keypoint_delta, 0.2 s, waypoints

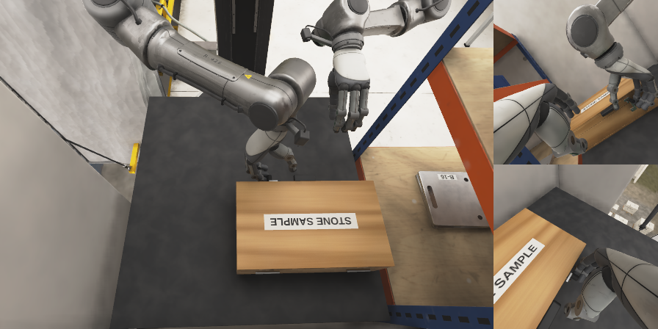R 94 583 272, 50 85 -17, -87 48 -11, 51, tips 13 18 134, 25 85 136, 7 84 135, -11 84 131. L 220 501 368, 1 86 -51, -2 51 86, 50, tips 13 -18 134, 25 -83 135, 6 -84 135, -11 -85 131. Base. Camera 1473, 3 89 45, 100 -3 0

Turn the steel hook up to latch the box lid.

R499499518498501500506498500t500500500i500494499m500500500r500500500 L500500500501498496501503504t500500500i500500500m500500500r500500500 B500500500
